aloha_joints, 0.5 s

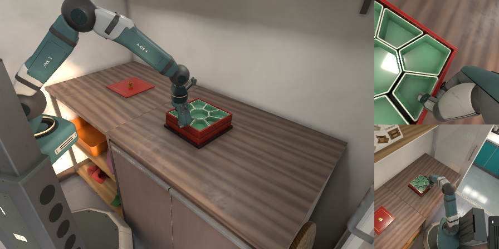R joints 61 35 98 48 73, 340 -435 75, 42 43 -80, -56 -57 -60, 0, tips 43 49 118, 20 48 121, 6 41 64. Torso joints 543. Base. Camera -480 -671 640, 81 20 -56, 24 -97 1
[1.070, 0.605, 1.702, 0.837, 1.280, 0.00, 0.043, 0.049, 0.118, 0.020, 0.048, 0.121, 0.006, 0.041, 0.064, 0.543, 0.000, 0.000, 0.000]

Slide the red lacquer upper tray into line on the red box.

[1.071, 0.606, 1.705, 0.832, 1.288, 0.00, 0.045, 0.042, 0.120, 0.020, 0.047, 0.121, 0.005, 0.041, 0.063, 0.543, 0.000, 0.000, 0.000]
